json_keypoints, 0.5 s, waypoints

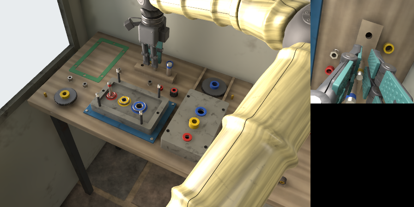R 814 -147 63, -1 0 -100, 96 -26 -1, 13. Camera 116 -295 707, 62 12 -77, 20 -98 0
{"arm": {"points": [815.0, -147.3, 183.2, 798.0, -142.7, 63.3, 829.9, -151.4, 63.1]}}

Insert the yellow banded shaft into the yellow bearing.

{"arm": {"points": [812.9, -145.3, 202.8, 802.7, -143.2, 82.8, 821.9, -148.6, 82.8]}}
